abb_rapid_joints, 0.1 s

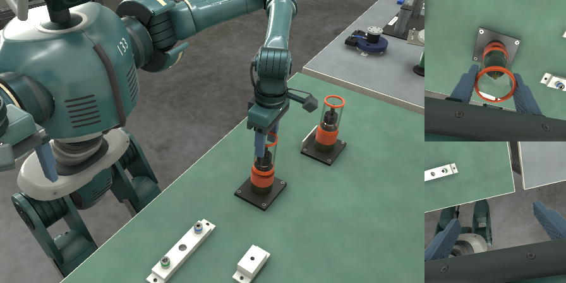R joints 146 72 -101 129 -49 111 -118, 257 -282 343, 0 0 -100, 0 -100 0, 110. L joints 111 57 -110 123 -82 83 -112, 377 221 155, 1 1 -100, 7 -100 -1, 50. Torso joints 414. Base. Camera 707 -419 767, -46 61 -65, 80 60 0
T_ROB_R: MoveAbsJ [145.7,72.4,-101.3,128.6,-49.3,111.2,-117.6], vmax, fine, tool0;
T_ROB_R: g_MoveTo 110.0;
T_ROB_L: MoveAbsJ [111.1,56.7,-109.7,123.0,-82.0,82.6,-112.4], vmax, fine, tool0;
T_ROB_L: g_MoveTo 49.9;
Set_torso [414.4];
Set_base [0.0,0.0,0.0];

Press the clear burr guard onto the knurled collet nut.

T_ROB_R: MoveAbsJ [145.6,72.4,-101.5,128.6,-49.5,111.0,-117.7], vmax, fine, tool0;
T_ROB_L: MoveAbsJ [110.3,56.5,-111.5,123.2,-83.7,80.6,-112.1], vmax, fine, tool0;
T_ROB_L: g_MoveTo 37.3;
Set_torso [415.2];
